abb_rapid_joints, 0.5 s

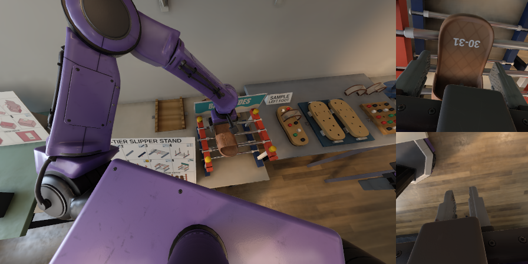R joints 105 114 91 130 -35 -134 40, 301 -460 332, 0 0 -100, 44 -90 0, 22. L joints 131 1 40 106 -36 -42 102, 435 -2 203, 5 -11 -99, 43 -90 12, 90. Torso joints 834. Base. Head 17 63. Camera 111 18 750, 43 13 -89, 30 -96 0
T_ROB_R: MoveAbsJ [105.4,113.7,91.3,129.6,-35.1,-134.1,40.0], vmax, fine, tool0;
T_ROB_R: g_MoveTo 22.3;
T_ROB_L: MoveAbsJ [130.6,1.3,39.9,106.2,-36.3,-41.9,102.2], vmax, fine, tool0;
T_ROB_L: g_MoveTo 89.8;
Set_torso [834.5];
Set_base [0.0,0.0,0.0];
Set_head [17.2,63.0];

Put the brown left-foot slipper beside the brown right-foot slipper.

T_ROB_R: MoveAbsJ [105.4,113.7,91.2,129.6,-35.2,-134.0,40.0], vmax, fine, tool0;
T_ROB_L: MoveAbsJ [140.6,9.3,46.9,107.3,-25.2,-57.8,102.6], vmax, fine, tool0;
Set_head [17.0,63.0];
